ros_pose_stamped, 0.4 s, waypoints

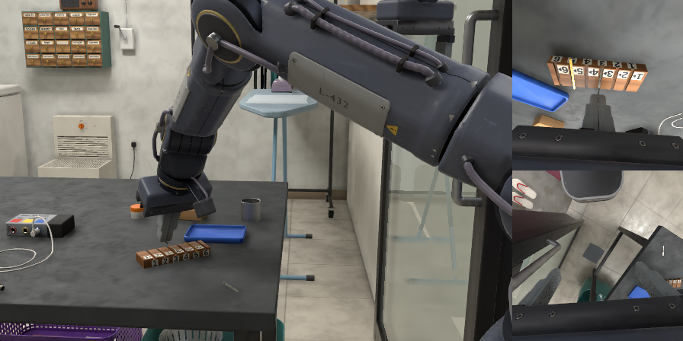R 445 11 297, 0 0 -100, 0 100 0, 110. L 711 306 37, 50 1 -87, -1 100 0, 0. Camera -185 641 361, 84 -49 -22, -50 -87 0
right_pose: {position: {x: 0.4455, y: 0.0111, z: 0.2968}, orientation: {x: 0.000, y: -1.000, z: 0.001, w: 0.001}}
right_gripper: {position: 0.1100}
left_pose: {position: {x: 0.7107, y: 0.3057, z: 0.0372}, orientation: {x: -0.005, y: 0.966, z: 0.002, w: 0.260}}
left_gripper: {position: 0.0000}

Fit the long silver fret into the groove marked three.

right_pose: {position: {x: 0.4455, y: 0.0110, z: 0.2967}, orientation: {x: 0.000, y: -1.000, z: 0.000, w: 0.001}}
left_pose: {position: {x: 0.7088, y: 0.3059, z: 0.0305}, orientation: {x: -0.001, y: 0.966, z: 0.000, w: 0.259}}
